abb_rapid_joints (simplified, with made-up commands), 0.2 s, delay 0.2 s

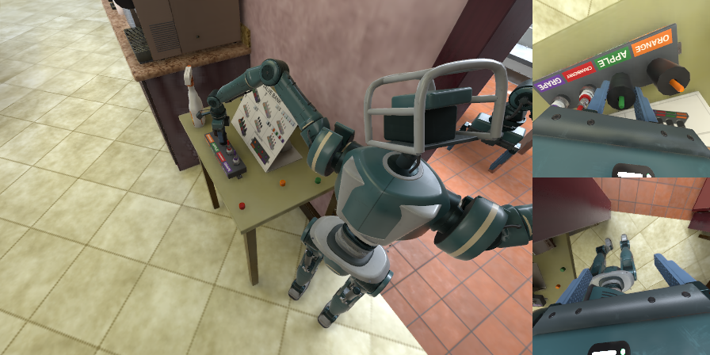R joints 133 43 -85 118 -45 103 -98, 279 -139 360, -1 0 -100, 0 -100 0, 110. L joints 159 59 84 74 32 54 -167, 7 739 87, 0 0 -100, 80 60 0, 42. Torso joints 494. Base. Camera -535 -18 907, 47 41 -78, 66 -75 1
T_ROB_R: MoveAbsJ [132.8,42.6,-85.4,117.8,-44.8,102.8,-98.0], v10, fine, tool0;
T_ROB_R: g_MoveTo 110.0;
T_ROB_L: MoveAbsJ [159.4,58.6,84.1,73.6,32.4,53.8,-166.8], v10, fine, tool0;
T_ROB_L: g_MoveTo 41.7;
Set_torso [493.7];
Set_base [0.0,0.0,0.0];

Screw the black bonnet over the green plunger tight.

T_ROB_R: MoveAbsJ [132.8,42.4,-85.5,117.7,-44.8,102.8,-98.0], v10, fine, tool0;
T_ROB_L: MoveAbsJ [158.1,59.0,84.3,73.2,34.1,54.7,-161.1], v30, fine, tool0;
T_ROB_L: g_MoveTo 51.7;
Set_base [-0.1,0.0,0.0];
